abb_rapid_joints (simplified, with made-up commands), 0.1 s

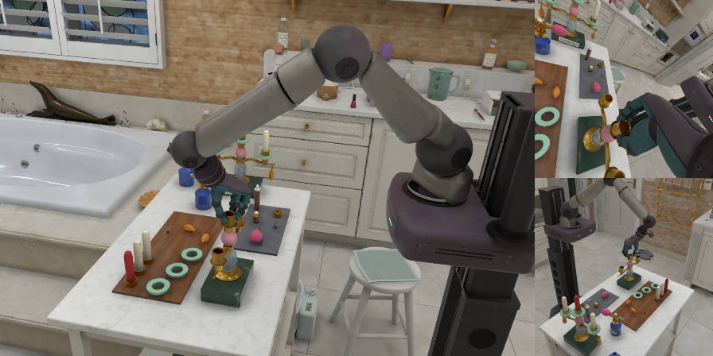R joints -31 53 -25 79 -5 80 140, 525 44 1031, 0 -1 -100, -61 -79 1, 19, tips 9 29 123, 24 61 125, 6 64 125, -10 42 56, -22 42 51. Torso joints 822. Base. Camera 311 981 1602, 12 -89 -44, -99 -15 4
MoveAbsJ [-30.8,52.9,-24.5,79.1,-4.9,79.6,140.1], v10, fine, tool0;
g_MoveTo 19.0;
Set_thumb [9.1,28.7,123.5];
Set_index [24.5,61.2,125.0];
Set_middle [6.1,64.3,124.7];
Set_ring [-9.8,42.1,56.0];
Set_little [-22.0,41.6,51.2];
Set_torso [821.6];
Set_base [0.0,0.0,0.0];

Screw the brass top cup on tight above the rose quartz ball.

MoveAbsJ [-30.8,52.7,-24.4,79.3,-4.9,79.4,139.7], v10, fine, tool0;
g_MoveTo 4.4;
Set_thumb [20.5,47.7,117.5];
Set_index [21.6,51.1,121.5];
Set_middle [5.8,54.3,120.8];
Set_ring [-9.9,42.1,55.7];
Set_little [-21.6,41.5,51.2];
